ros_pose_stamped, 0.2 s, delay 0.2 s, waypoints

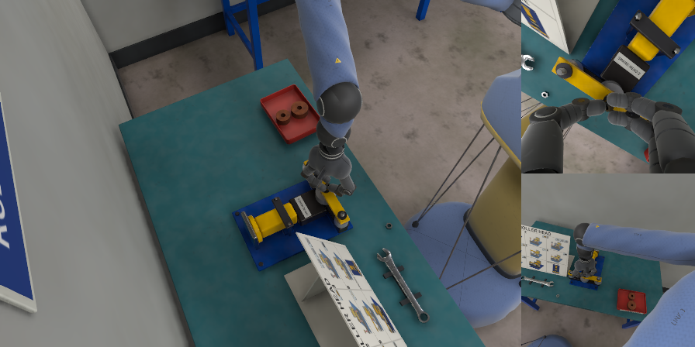R 619 -152 122, 0 0 -100, 58 -81 0, 2, tips 0 -15 160, 15 7 157, -15 11 159. Base. Camera 909 352 1182, -11 -50 -86, -93 35 -8
pose: {position: {x: 0.6186, y: -0.1517, z: 0.1224}, orientation: {x: -0.952, y: -0.307, z: -0.001, w: 0.000}}
gripper: {position: 0.0016}
thumb: {thumb_x: 0.0000, thumb_y: -0.0152, thumb_z: 0.1603}
index: {index_x: 0.0152, index_y: 0.0074, index_z: 0.1573}
middle: {middle_x: -0.0152, middle_y: 0.0106, middle_z: 0.1587}
base: {forward: 0.0000, left: 0.0000, turn_left: 0.000}

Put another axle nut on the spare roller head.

pose: {position: {x: 0.6202, y: -0.1498, z: 0.1191}, orientation: {x: -0.995, y: -0.103, z: 0.000, w: 0.000}}
gripper: {position: 0.0000}
thumb: {thumb_x: 0.0000, thumb_y: -0.0066, thumb_z: 0.1543}
index: {index_x: 0.0152, index_y: 0.0035, index_z: 0.1566}
middle: {middle_x: -0.0152, middle_y: 0.0055, middle_z: 0.1572}
base: {forward: -0.0001, left: 0.0000, turn_left: -0.001}
